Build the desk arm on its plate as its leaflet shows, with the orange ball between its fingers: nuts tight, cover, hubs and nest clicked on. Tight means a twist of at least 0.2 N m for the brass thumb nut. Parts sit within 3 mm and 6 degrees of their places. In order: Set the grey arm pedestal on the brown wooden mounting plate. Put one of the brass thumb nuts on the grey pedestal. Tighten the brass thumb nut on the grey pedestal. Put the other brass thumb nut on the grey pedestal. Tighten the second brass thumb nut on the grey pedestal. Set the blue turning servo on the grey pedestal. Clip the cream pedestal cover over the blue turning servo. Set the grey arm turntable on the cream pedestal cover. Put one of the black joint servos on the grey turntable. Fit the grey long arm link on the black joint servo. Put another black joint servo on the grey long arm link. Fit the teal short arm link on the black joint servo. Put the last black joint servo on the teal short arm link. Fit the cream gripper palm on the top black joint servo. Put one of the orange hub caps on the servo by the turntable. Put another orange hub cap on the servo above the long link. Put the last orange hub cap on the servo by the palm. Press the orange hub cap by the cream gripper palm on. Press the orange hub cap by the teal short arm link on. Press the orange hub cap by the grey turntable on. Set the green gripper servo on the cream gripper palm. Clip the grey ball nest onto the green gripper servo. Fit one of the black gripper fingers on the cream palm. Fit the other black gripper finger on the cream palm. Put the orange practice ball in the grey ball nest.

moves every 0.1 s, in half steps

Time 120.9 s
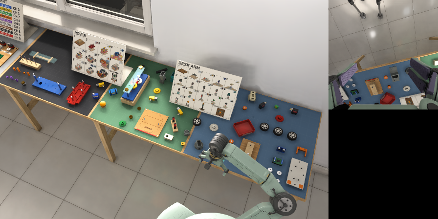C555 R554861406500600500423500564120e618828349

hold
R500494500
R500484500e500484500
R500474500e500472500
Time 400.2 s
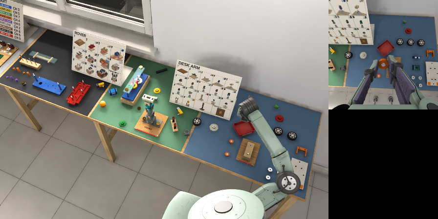C555 R597843469517589541593499463023e625820369

R391502516519500494500e485512541
R392504518521500493500e475496539
R393502515520500491500e470500547
R394500512518500492500e467510560
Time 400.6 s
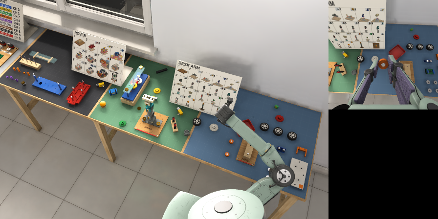C555 R573843473522581554593499463023e620821378

R391500516519500494500e458498559
R391500516521502493500e447480553
R391500514520500491500e440480554
R394506512520500491500e437506566
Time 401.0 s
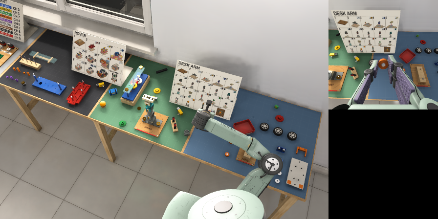C555 R549843476527570566593499462023e609818391

R395512514521500493500e430510566
R393520515523500492500e424502561
R397526513522500491500
R401534512520500491500
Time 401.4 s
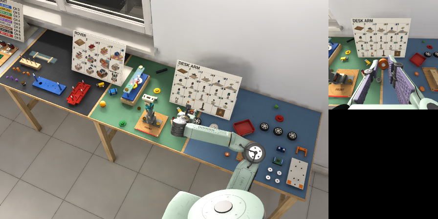C555 R526847479532557576592500462023e593819405

R403542513520500491500
R408550513520500491500
R411558510520500491500
R415564510520500491500e406522534
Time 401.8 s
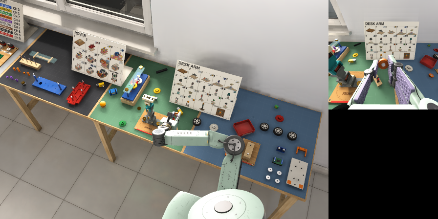C555 R505858482536542583592500461023e572822415

R420568510520500491500e403526528
R420570510521500493500
R421572509518500492500
R421574508518500492500e390532508
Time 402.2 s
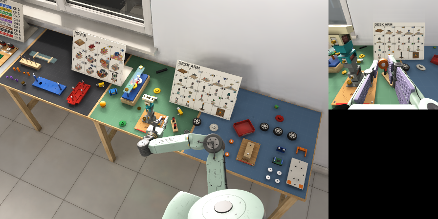C555 R488873484539526588592500460023e550831420

R419574508520500491500e378518493
R420570510520500491500e381538490
R420570512518500492500
R426570514517500493500
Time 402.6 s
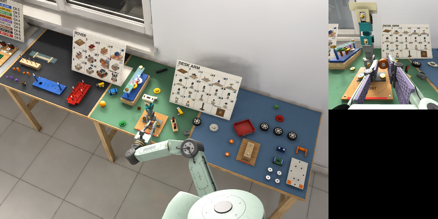C555 R470888486541509591591500459024e524840419

R432566520517498493500
R462546533510498493500
R496522543505498496500
R510508533
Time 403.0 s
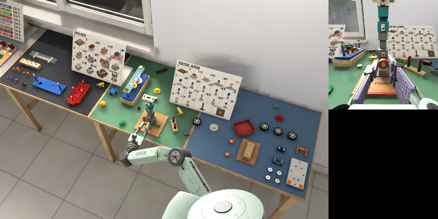C555 R461898493541499591591500459024e512854415

R507504512498500501500
hold
hold
hold
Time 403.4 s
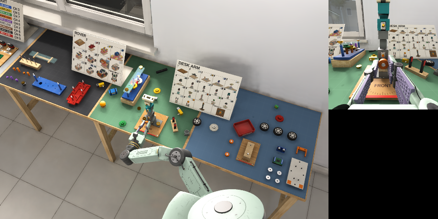C555 R462898494540500591591500460024e512854415

hold
hold
hold
R500500500
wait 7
R502492504
R502484510
R503482512
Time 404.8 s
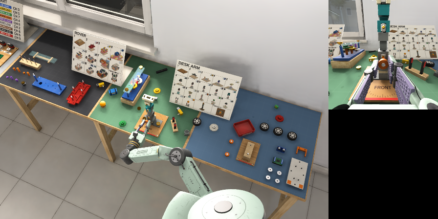C555 R462897495541500591591500459024e513853416

R505484511
R503490507
hold
R502498506
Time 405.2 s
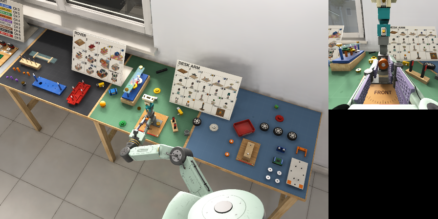C555 R463895497541500591591500459024e513852416

R505500513
R506500515
R505502513
R505502511
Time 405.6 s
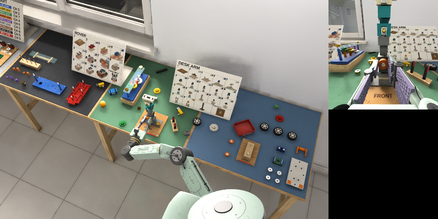C555 R464895500541500591591500459024e514852416

R505502511
R503500507
hold
R501502502
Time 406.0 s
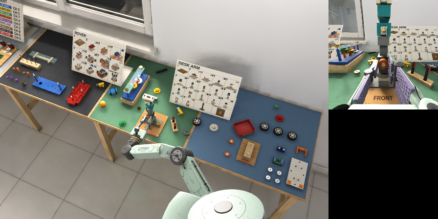C555 R464895501541500591591500459024e514852416

R500502500
hold
R499500498
R498500496
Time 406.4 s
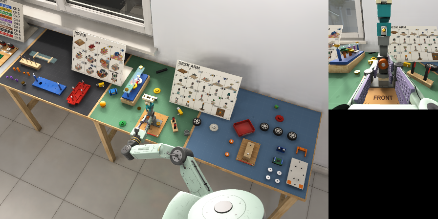C555 R464895500541500591591500459024e514853416

R498500494
hold
hold
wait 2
R499500498
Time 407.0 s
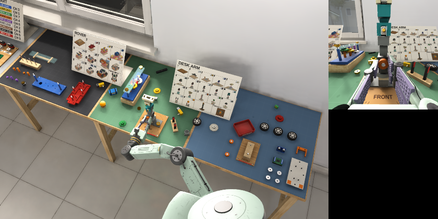C555 R464895500541500591591500459024e514852416

hold
hold
R500500500
R501500502
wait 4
R501500502
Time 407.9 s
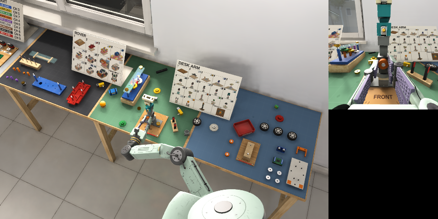C555 R464895500541500591591500459024e514852416

R502500504
hold
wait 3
R502500499
hold
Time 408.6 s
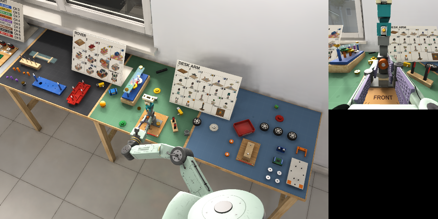C555 R464895500540500591591500460024e514852416

hold
hold
R500500500500500500513
hold
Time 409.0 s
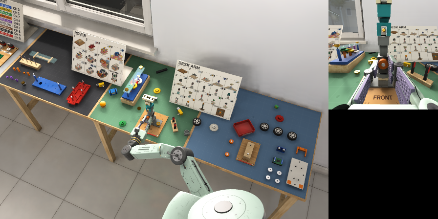C555 R464895500540500592592500460026e514852416

hold
hold
hold
hold
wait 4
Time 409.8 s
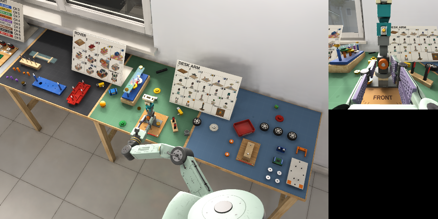C555 R464895500540500591591500460037e514852416

R489500474
R482498447498502501500
R489482429491506504500e497468497
R509466424484512509503e505436496
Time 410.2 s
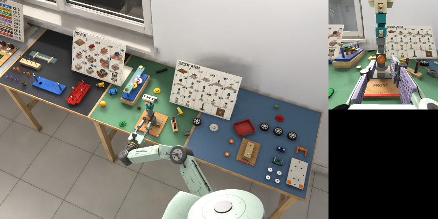C555 R462892488542505590591500457037e514849416

R544458440475520513500e529428503
R574456460468528518500e557436511
R598464476467532520500
R603478482468534522500
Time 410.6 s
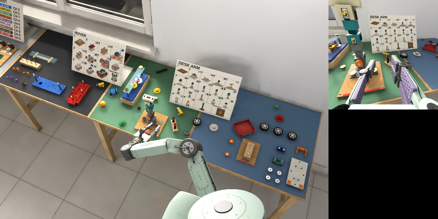C555 R479884480556530577581500441040e525835418

R607486485469534524500e584460508
R607492485472534525500e585456501
R609494484472534527500e590468501
R607498487475534528500
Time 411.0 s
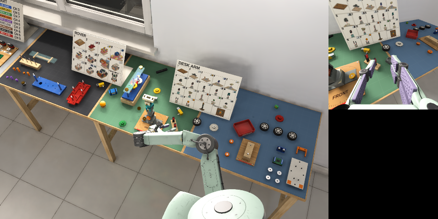C555 R501883476563556554565500424040e544827419

R608500489478534529500
R610500488478534531500
R606500488481532532500
R606500488483532531500
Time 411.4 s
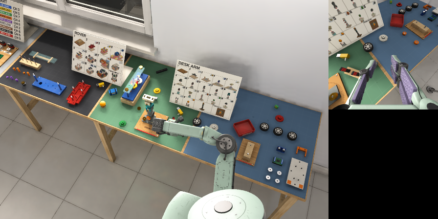C555 R524883473558576529545501411040e567826417

R605502490485530530500
R603502493485530532500
R602502494489528531500
R605502497491528530503
